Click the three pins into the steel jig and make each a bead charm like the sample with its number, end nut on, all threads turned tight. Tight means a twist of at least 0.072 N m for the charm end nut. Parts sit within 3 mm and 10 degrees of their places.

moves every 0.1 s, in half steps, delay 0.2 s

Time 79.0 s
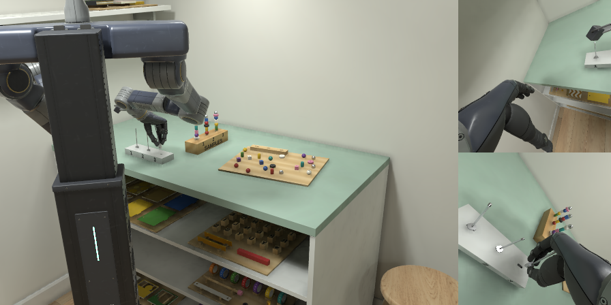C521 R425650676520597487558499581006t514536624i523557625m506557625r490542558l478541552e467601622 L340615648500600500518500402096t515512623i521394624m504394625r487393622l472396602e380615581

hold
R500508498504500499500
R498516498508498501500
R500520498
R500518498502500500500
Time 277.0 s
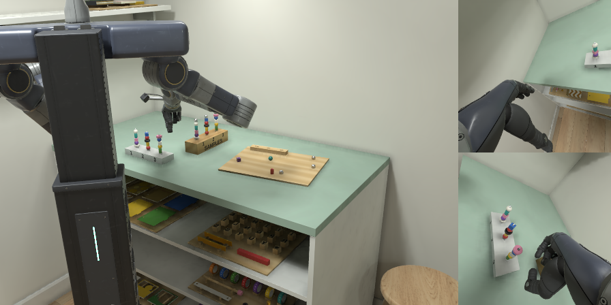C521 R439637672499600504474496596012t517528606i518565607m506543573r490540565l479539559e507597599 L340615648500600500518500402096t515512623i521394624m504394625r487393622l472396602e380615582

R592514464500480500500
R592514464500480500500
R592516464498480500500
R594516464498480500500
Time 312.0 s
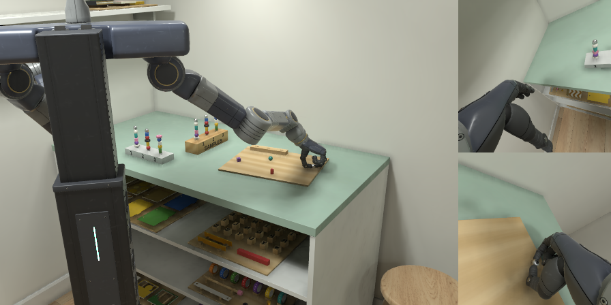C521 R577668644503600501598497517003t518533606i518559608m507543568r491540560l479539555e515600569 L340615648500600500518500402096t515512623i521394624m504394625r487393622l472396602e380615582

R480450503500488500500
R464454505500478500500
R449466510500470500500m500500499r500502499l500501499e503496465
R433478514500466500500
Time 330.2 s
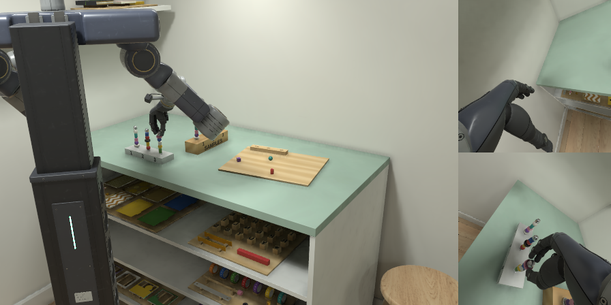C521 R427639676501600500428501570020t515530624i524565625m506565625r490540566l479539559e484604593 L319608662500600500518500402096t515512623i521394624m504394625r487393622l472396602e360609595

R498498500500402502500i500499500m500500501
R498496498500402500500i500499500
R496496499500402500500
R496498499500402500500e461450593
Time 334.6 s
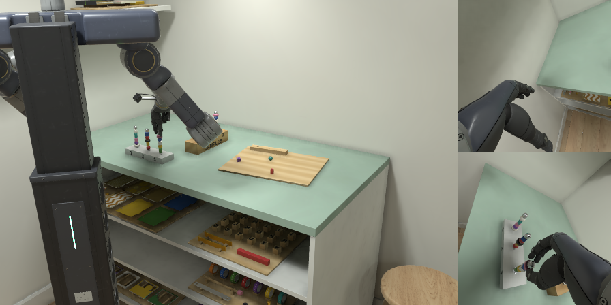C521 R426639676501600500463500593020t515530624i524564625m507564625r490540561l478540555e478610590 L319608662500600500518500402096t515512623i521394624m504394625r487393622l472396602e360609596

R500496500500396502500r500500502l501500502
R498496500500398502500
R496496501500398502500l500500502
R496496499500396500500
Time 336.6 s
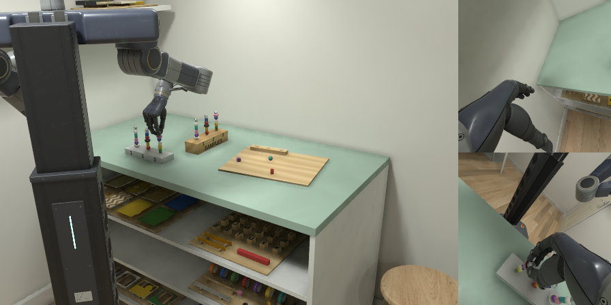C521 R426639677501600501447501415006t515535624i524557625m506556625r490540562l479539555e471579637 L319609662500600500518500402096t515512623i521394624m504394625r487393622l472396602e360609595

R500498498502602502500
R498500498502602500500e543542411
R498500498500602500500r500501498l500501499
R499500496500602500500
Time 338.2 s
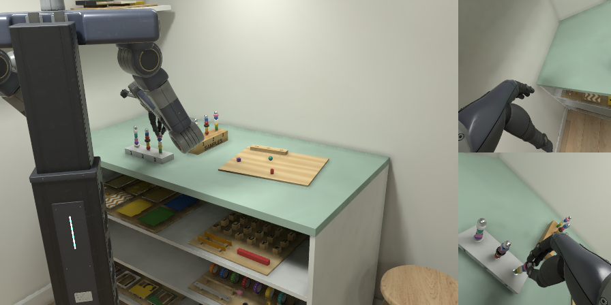C521 R426639677499600501552499586007t514534624i524556626m506556625r490543556l478541551e463617596 L319608662500600500518500402096t515512623i521394624m504394625r487393622l472396602e360609595

R501498496498458498500t501497500i500504500m500503500
R501498496498422498500t501496500i500504500m500504500e539500448
R499500496500404498500t501496500i499506500m500506500r500498504l500499502e555490445
R499500496500398500500t500498500r500499504l500498505
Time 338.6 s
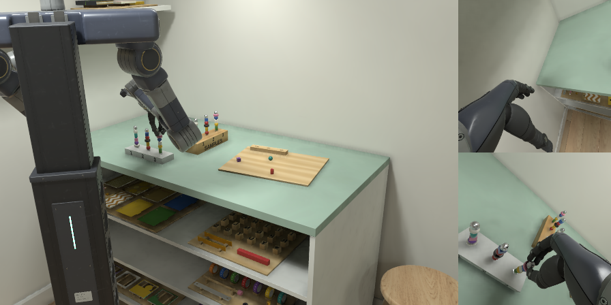C521 R426639676500600500547500588013t514531624i524559626m506559625r490543556l478541551e461617599 L319608662500600500518500402096t515512623i521394624m504394625r487393622l472396602e360609595

R500500498500396500500m500503500r500498507l500499504
R500498498500396500500e587440503
R500500498498396500500r500500503l501500502
R502500498498396500500r500500502
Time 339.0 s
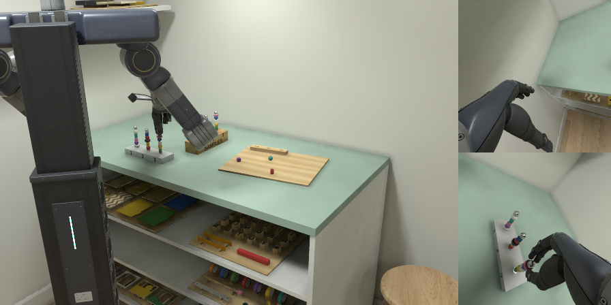C521 R426639676501600500472500596021t515528624i523564626m506564625r490541562l478540555e475612590 L319608662500600500518500402096t515512623i521394624m504394625r487393622l472396602e360608595

R500498498498398502500r500500502l500500502
R498496500498398502500r500500502l500500502
R496494501500396502500
R496496501500396502500r500500501
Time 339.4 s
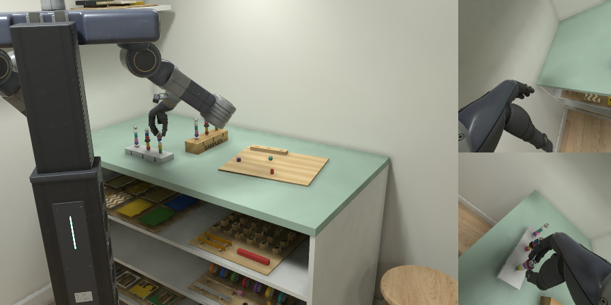C521 R427639676502600500418502557021t514528624i523564626m506564625r490540565l479540557e489597598 L319608662500600500518500402096t515512623i521394624m504394625r487393622l472396602e360608595

R496498501498396502500l500499501
R496496499498396500500
R496496499500398500500t501504500i500494499m500496500e449452592
R498498498500398500500m500495500l501500500
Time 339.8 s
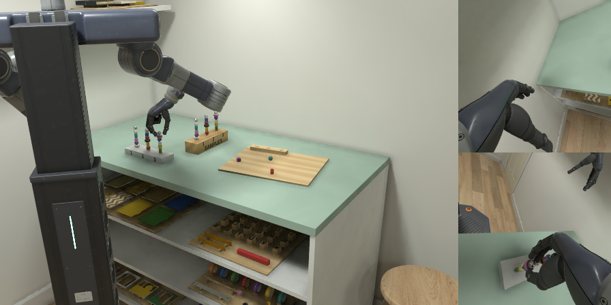C521 R427639677501600500404501471021t514528624i523564626m506564625r490540566l478539559e485588617 L319608662500600500518500402096t515512623i521394624m504394625r487393622l472396602e360609595

R498498498500400500500t500504500i500494500m500495500
R498498498500412500500t500504500i500496500m500495500
R498498498500432498500i500496500m500495500e454472541
R498498498500462498500t500502500i500498500m500499500
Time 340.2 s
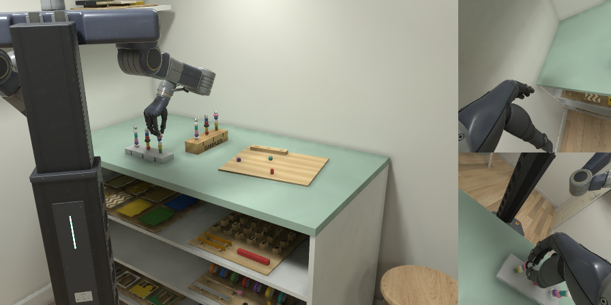C521 R426639677500600500451500413011t515532624i524558625m506559625r490540566l479539559e473579635 L319608662500600500518500402096t515512623i521394624m504394625r487393622l472396602e360609595

Rt500503499i500498499m500499499r500500499
Rt501508497i499496498m500498498r500500497l500500498
Rt501511496i499494497m500495497
R499498496502504500500i499495498r500500497l501500497
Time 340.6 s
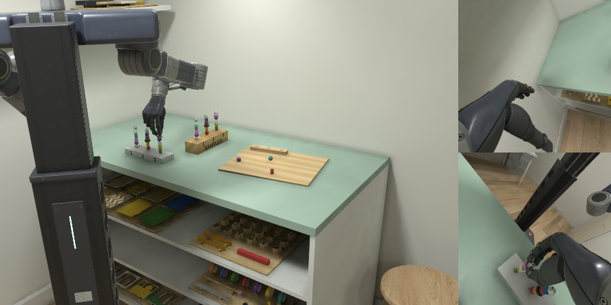C521 R426639677501600500474500404009t515533624i524557625m506558625r490540566l479539559e467576640 L319608662500600500518500402096t515512623i521394624m504394625r487393622l472396602e360609595

R499498496502528500500i499494498r500500497
R499498496500556502500r500500497l501501498
R499498496500580502500r500500497l500500498e548526454
R499498496500596500500r500500497l500500498
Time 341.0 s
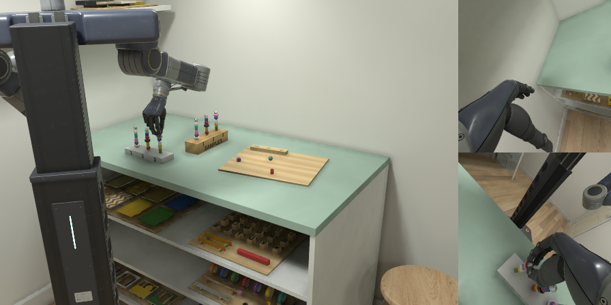C521 R426639677501600500459501409007t515535624i524556625m507557625r490540562l479539556e469577639 L319608662500600500518500402096t515512623i521394624m504394625r487393622l472396602e360609595

R499498496502602500500e560538424
R499498496502602500500r500501497l500501498
R499500496500602502500e545542410
R498500498500602502500
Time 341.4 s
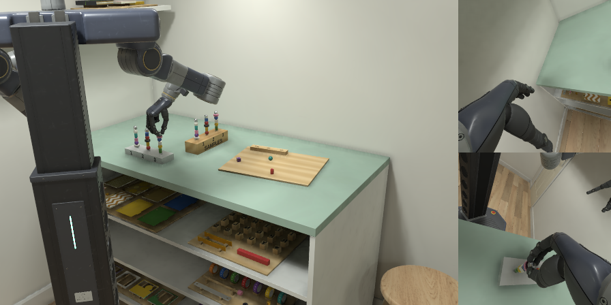C521 R426639676501600501409501459007t515535624i524556625m507557625r490540559l479539554e481584625 L319608662500600500518500402096t515512623i521394624m504394625r487393622l472396602e360608595

R497498496500602500500r499501499l500501499
R497500496502602500500
R497500496502602500500
R497500496500600500500r500501499l500501499
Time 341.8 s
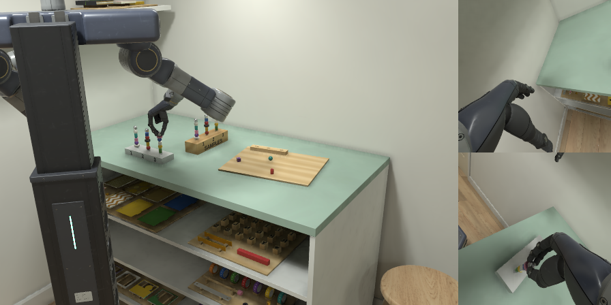C521 R426639676501600500406501535007t515535624i524556625m507557625r490541557l478541552e489593606 L319608662500600500518500402096t515512623i521394624m504394625r487393622l472396602e360609595

R497500496500600502500
R498500498500600500500
R498500498500602500500
R498498498500604500500e419550514
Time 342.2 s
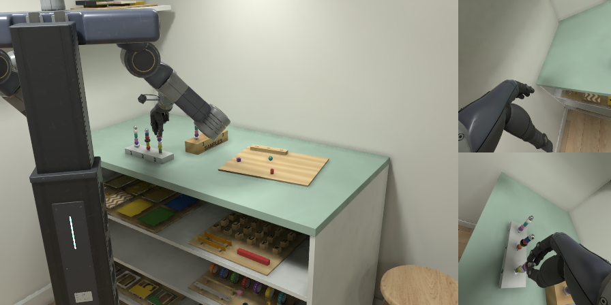C521 R426639676500600500457499590007t515535624i524556625m507557625r490542556l478542551e484604592 L319608662500600500518500402096t515512623i521394624m504394625r487393622l472396602e360608595

R500498498500604498500
R500500498498602498500t502508498i499496499m499496499r500501500e434518560
R499500496498590498500t501503499i499499499m500498499
R501500496499570496500t500499500i500501500m500501500r500499500
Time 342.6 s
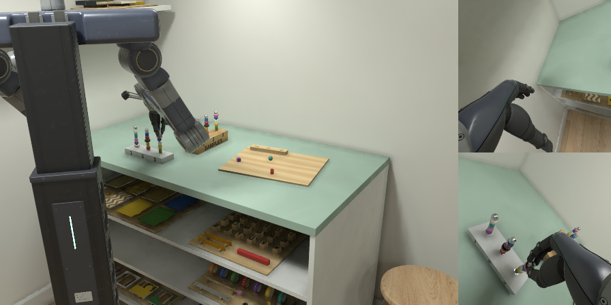C521 R426639677499600501534499594007t515535624i524556625m507557625r490542556l478542551e467615593 L319608662500600500518500402096t515512623i521394624m504394625r487393622l472396602e360608595

R501500496500518498500t500498500i500502500m500502500r500499500
R499498496498462498500t500497500i500503500m500503500e523500476
R501498496498424498500t500497500i500504500m500504500
R501500496500404498500t500498500e556490443
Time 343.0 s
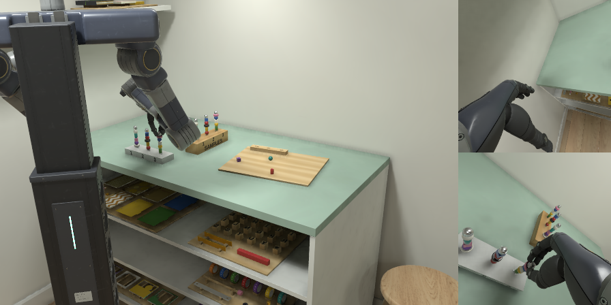C521 R426639677500600501561499579011t515532624i524558625m506559625r490542556l478542551e460616602 L319609662500600500518500402096t515512623i521394624m504394625r487393622l472396602e360609595

R499500496500398500500i500504500m500503500r500499502l500499501
R500500498500396500500i500503500m500502500r500499506l501498505
R500500498500396500500t500499500i500503500m500502500r500499505l500499504e587438499
R499500496498396500500l501498504
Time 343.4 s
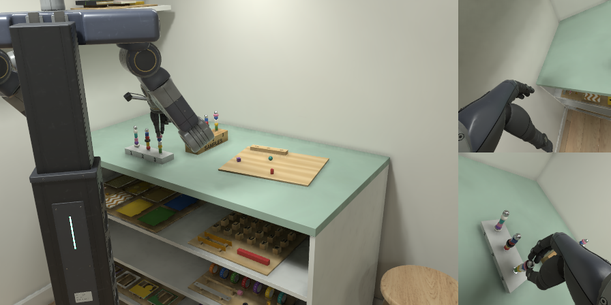C521 R426639676501600500494500600017t515530624i524562625m506563625r490541557l478541551e471614591 L319608662500600500518500402096t515512623i521394624m504394625r487393622l472396602e360609595

R502498498498398500500r500500502l501498503
R500496500500400502500r500500502l501499503
R498496500501400504500r500500502
R498496500500398502500r500500502l500500502
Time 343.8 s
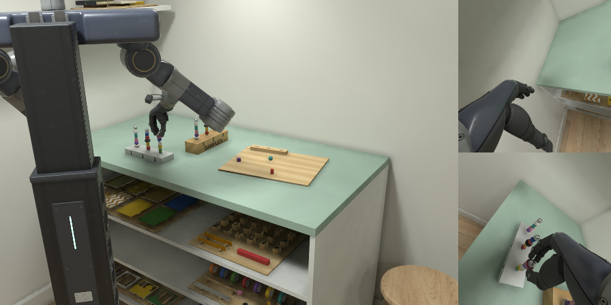C521 R427639676502600500425501566020t515530624i524565625m506564625r490541562l479539557e488599595 L319608662500600500518500402096t515512623i521394624m504394625r487393622l472396602e360608595

R496496501500398502500r500500502
R496496501498396500500r500500502l500500501
R496498499500396500500
R496498499500398500500i500499500m500498500e449456592
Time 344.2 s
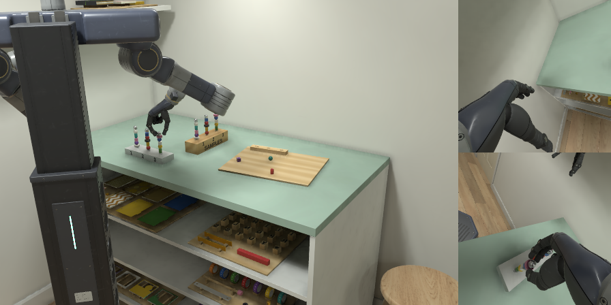C521 R427639676500600501400500495020t515529624i524565625m507565625r490541565l479538559e489590611 L319608662500600500518500402096t515512623i521394624m504394625r487393622l472396602e360608595

R498498498500398500500t500503500i500496500m500495500
R498496498500398500500
R498498498500410498500i500496500m500495500e438464562
R498498498500428498500t500503500i500496500m500495500
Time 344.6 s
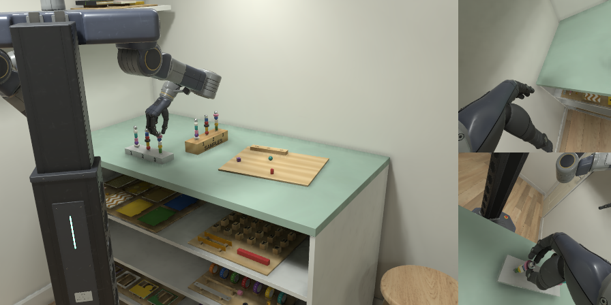C521 R426639676500600501434500425016t515531624i524562625m507561625r490541566l479539559e478581630 L319608662500600500518500402096t515512623i521394624m504394625r487393622l472396602e360609595

R498498498500456500500i500496500m500495500
Rt500503501i499496501m500501500
Rt500498500i499495500
Rt500503499i499499499m500497499
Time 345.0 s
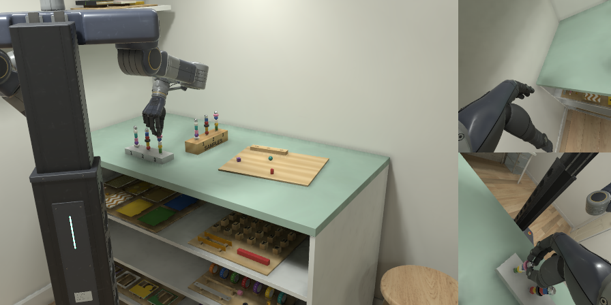C521 R426639677500600500473500404010t515533624i524558625m507557626r490541566l479539559e468576640 L319608662500600500518500402096t515512623i521394624m504394625r487393622l472396602e360609595

Rt501506498i499498498m500494498r500500498l500501498
R497500496502522498500t501506499i500500499m500496499r500500497l501500497
R497498496502550498500m499497499l501500497
R499498496500576500500t501507498i500498499m499496498r500500497l501500498e546522459
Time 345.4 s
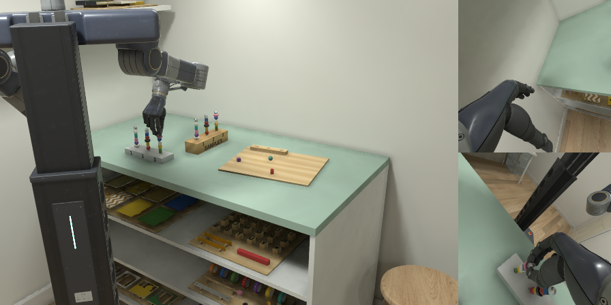C521 R426639677500600500471500404009t515533624i523557625m507557625r490541565l479539558e468576640 L319608662500600500518500402096t515512623i521394624m504394625r487393622l472396602e360609595

R501500496500592502500r500500497l500500498
R499500496500600502500t501508497i499497499m500495498l500500498e562536426
R500498498502604500500t501508497i499496499r500500497l500501498
R498498498502604500500t501510497m500495498l501501498
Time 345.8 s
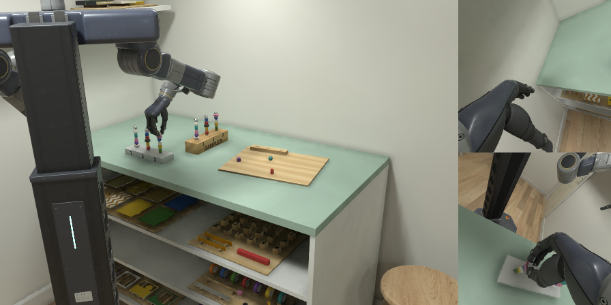C521 R426639676501600500422501438008t515534624i524557625m506556625r490541561l479539555e477581631 L319608662500600500518500402096t515512623i521394624m504394625r487393622l472396602e360608595

R498498498502602502500r500501497l500501498e537540410
R497498496500602502500l500501498
R497500496500602500500
R497500496500602500500r499501499l500501499
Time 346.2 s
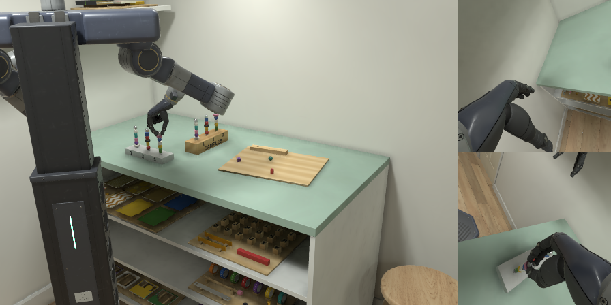C521 R426639676501600500401501512007t515535624i524557625m506557625r490541558l479540552e488590612 L319608662500600500518500402096t515512623i521394624m504394625r487393622l472396602e360608595

R497500496502600500500
R497500496502598500500
R498498498500596500500t500509497r500501499
R498498500500598500500
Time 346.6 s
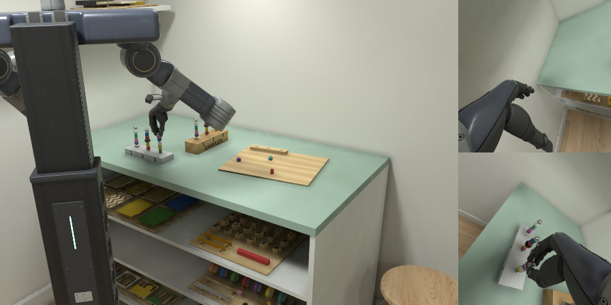C521 R426639676501600500438500578007t515534624i524557625m506556625r490542557l478541551e489598596 L319608662500600500518500402096t515512623i521394624m504394625r487393622l472396602e360608595

R500498500500602500500e420558508
R500498498500604498500
R499500496500604498500e427528551
R499500496500594498500t500504499i500498499m500497499
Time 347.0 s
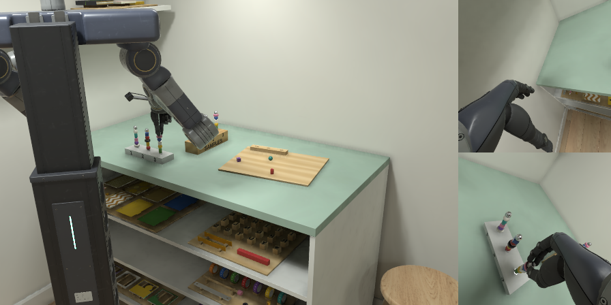C521 R426639677499600500509500600007t515534624i524557625m506557625r490543556l478541551e475611592 L319608662500600500518500402096t515512623i521394624m504394625r487393622l472396602e360608595

R501500496500578498500t501500500i500501500m500500499
R501498494498534498500t500498500i500502500m500502500
R499498496498478498500t500498500i500503500m500503500e515496492
R501500496500434498500t500496500i500504500m500504500
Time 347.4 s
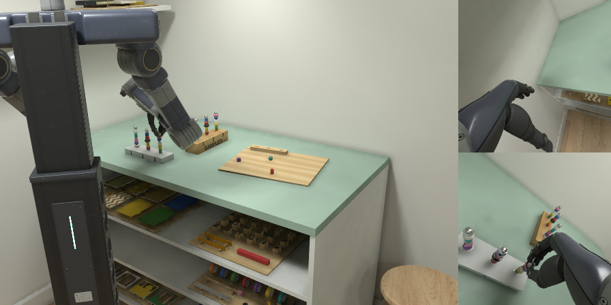C521 R426639677499600501566499575009t515533624i524558625m507557625r490543556l478541551e461616602 L319608662500600500518500402096t515512623i521394624m504394625r487393622l472396602e360609595

R501500496500410498500e554492443
R499498496500398498500t500498500i500504500m500505500r500499502l500499501
R499500496500396500500r500499504l501497503e581456472
R500500498498396500500i500502500l500498505
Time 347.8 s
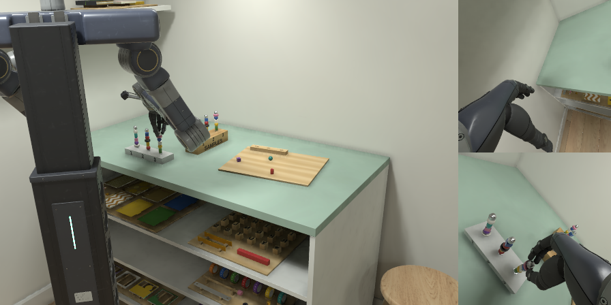C521 R426639676501600501519499598017t515529624i524562625m507562625r490543556l478541551e468615595 L319608662500600500518500402096t515512623i521394624m504394625r487393622l472396602e360609595

R502500498498396500500r500499506l500499503
R500500498500398500500r500499505l500500502
R502498498500400502500r500499505l501500502
R500496498498400502500r500500502
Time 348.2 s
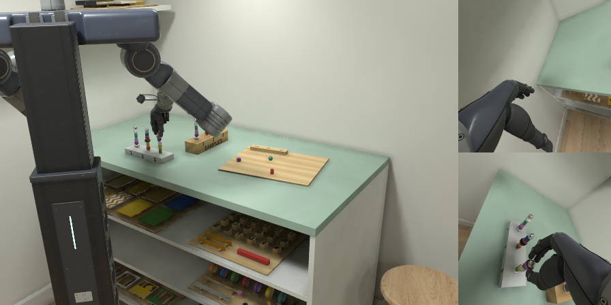C521 R426639676502600500443501582020t515529624i524564625m507565625r490541562l478539555e486602593 L319608662500600500518500402096t515512623i521394624m504394625r487393622l472396602e360608595

R498496500500398502500r500500502l500500502
R496496501500396502500r500500501l500500502
R496496501498398500500
R496496501500398500500
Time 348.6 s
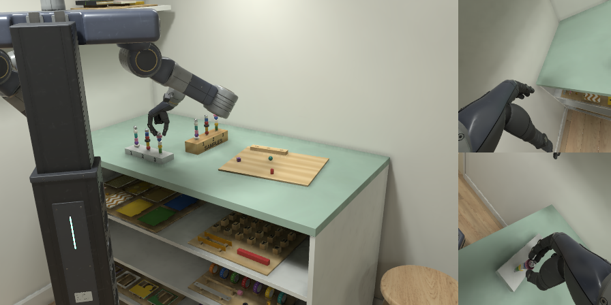C521 R427639676501600501402501520021t515529624i524564625m507565625r490540566l479539558e491591605 L319608662500600500518500402096t515512623i521394624m504394625r487393622l472396602e360609595

R496498499500396500500l500500501e449458594
R497498496500396500500t500504501i500496501m500495500
R498498498500398500500
R496498499500406498500t500504500i500495500m500495500e433464567
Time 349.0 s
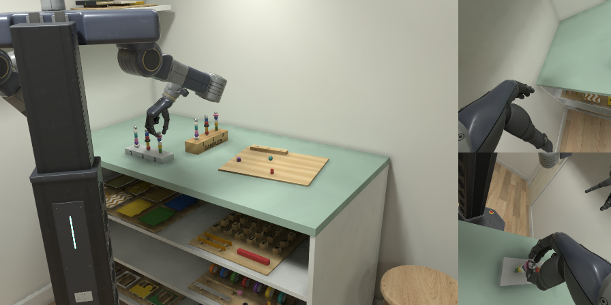C521 R426639676500600501417501444020t515529624i524564625m507565625r490540566l478539559e483583625 L319608662500600500518500402096t515512623i521394624m504394625r487393622l472396602e360609595

R498498498500422498500t500506500i500493500m500495500
R500498498500446498500t500506500i500493500m500495500
R500500498500476500500t500501500i500493500m500499500
Rt500504498i499497498m500498498
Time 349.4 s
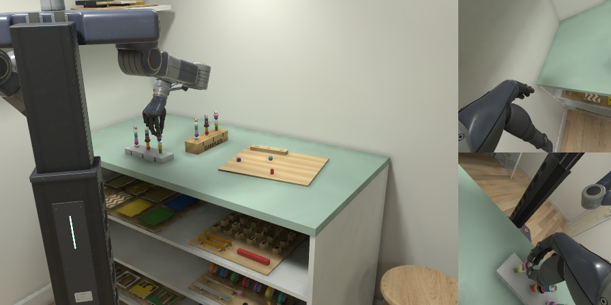C521 R426639677500600500468500405009t515534625i524558626m507559626r490540566l478539560e470576639 L319608662500600500518500402096t515512623i521394624m504394625r487393622l472396602e360609595

Rt501509497i498497498m499496498r500500498l501500498
Rt501513496i498497498m499495498r500500497
R497498496502516498500t501510497l501501497
R497498496502542498500r500500497e524508482
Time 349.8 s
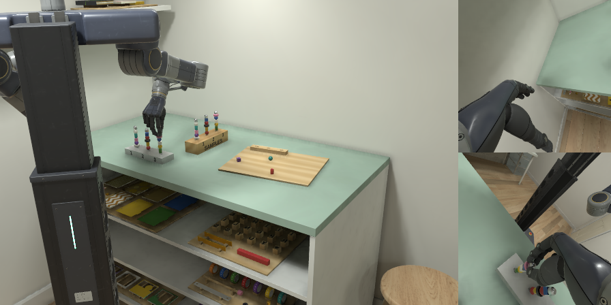C521 R426639677500600500474500403007t515535625i524555626m506558625r490540565l479539559e468575640 L319608662500600500518500402096t515512623i521394624m504394625r487393622l472396602e360609595

R499498496500568500500t501508497r500500497l501500497
R499500496500588502500r500500497l500500498e555530447
R499500496502600502500
R499498496502602500500t500510497i499495498r500500497l500500498e561538418
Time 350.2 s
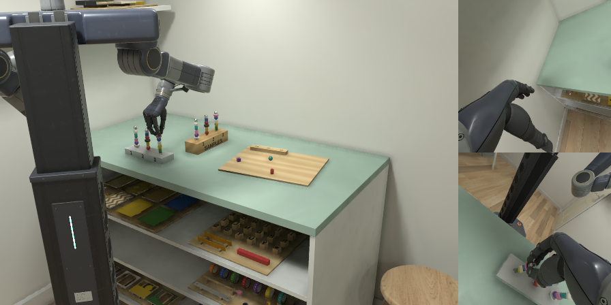C521 R426639677501600500439501421007t515535624i524556626m506558625r490540562l479539555e473577636 L319608662500600500518500402096t515512623i521394624m504394625r487393622l472396602e360608595

R499498496500602500500t500511497m500494498l500501498
R499500496500604500500t501512497r500501497l500501498e543536411
R498500498502602502500l500501498
R498500498502600500500
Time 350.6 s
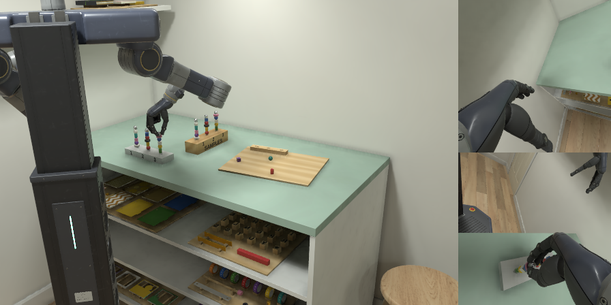C521 R426639676501600500401501487006t514535624i524555625m506558625r490540559l479540553e486586619 L319608662500600500518500402096t515512623i521394624m504394625r487393622l472396602e360608595

R499500496500598500500m500494497r499501499l500501499e514526433
R499500496500594500500
R497500496500594500500
R496500499500596500500r500501499
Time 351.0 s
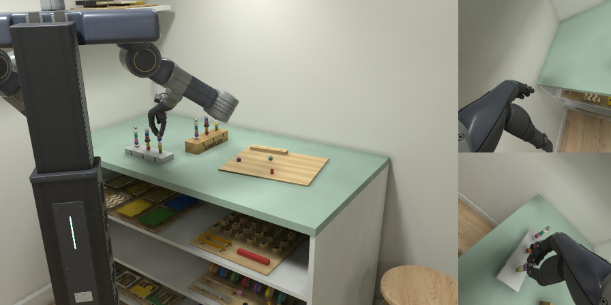C521 R426639676501600500419501559006t514535624i524555625m506558625r490542557l478541551e492593601 L319608662500600500518500402096t515512623i521394624m504394625r487393622l472396602e360609595

R498500498502598500500
R498500500502600500500
R500500500500604500500
R500500498500604498500
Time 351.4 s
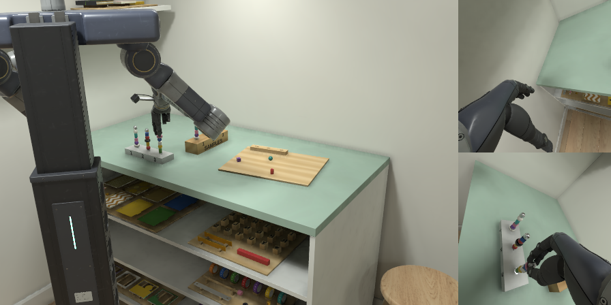C521 R426639676500600501479499598006t514535624i524555625m506558625r490542556l478542551e484604593 L319608662500600500518500402096t515512623i521394624m504394625r487393622l472396602e360609596

R500500498500600498500t501508497i499497499m500495498e426522558
R499500496500586498500t500502500i500499500m500499500
R499500496498560498500t500499500i500501500m500501500
R501500494498506498500t500498500i500502500m500502500
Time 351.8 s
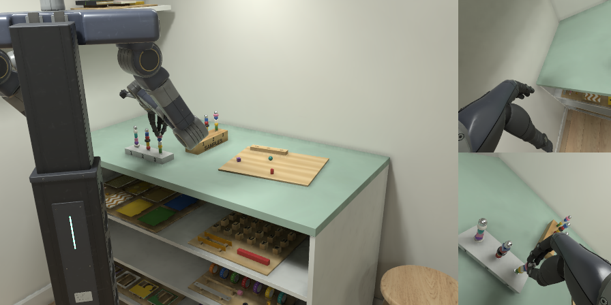C521 R426639677500600501552499585007t514535624i524555625m506558625r490542556l478542551e466614599 L319608662500600500518500402096t515512623i521394624m504394625r487393622l472396602e360609595

R501500496498454498500t500497500i500504500m500503500e528498470
R501498496498420498500t500496500i500506500m500505500r500500501e551492450
R501498496500404500500t501495500i500508500m500507500r500498503l500499501e567482448
R502500498500398500500t501497500i500505500m500503500r500498506l501498505
